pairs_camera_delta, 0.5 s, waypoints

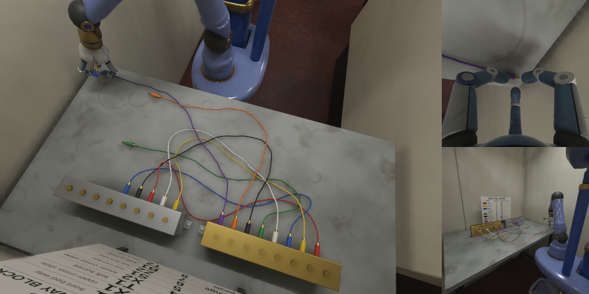R -465 -291 768, -38 26 89, -88 -38 -26, 24, tips 0 -20 133, 17 10 133, -17 10 132. Base. Camera 676, 2 -35 -94

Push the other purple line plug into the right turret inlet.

position x=-9 y=-9 z=+25 rotation rx=+1.2 ry=+1.5 rz=+4.7 grip=+1 thumb thumb_x=+0 thumb_y=+0 thumb_z=+0 index index_x=+0 index_y=+0 index_z=+0 middle middle_x=-1 middle_y=+0 middle_z=+0 | base forward=+0 left=+0 turn_left=+0.0
